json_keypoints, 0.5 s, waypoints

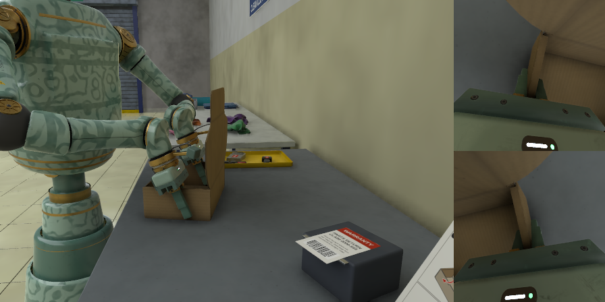R 486 -133 21, 38 7 -92, 20 -98 1, 9. L 436 113 23, 39 8 -92, 19 -98 0, 10. Base. Camera 826 -831 353, -31 92 -23, 95 32 0
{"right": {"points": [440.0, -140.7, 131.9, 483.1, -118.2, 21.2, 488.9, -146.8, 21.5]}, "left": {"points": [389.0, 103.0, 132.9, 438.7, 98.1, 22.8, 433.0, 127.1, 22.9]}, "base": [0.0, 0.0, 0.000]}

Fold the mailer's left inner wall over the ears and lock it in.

{"right": {"points": [449.1, -119.3, 130.6, 494.4, -98.3, 20.7, 499.5, -122.6, 21.0]}, "left": {"points": [392.8, 124.2, 130.4, 442.6, 119.6, 20.3, 436.8, 148.3, 20.4]}, "base": [0.0, 0.1, 0.000]}
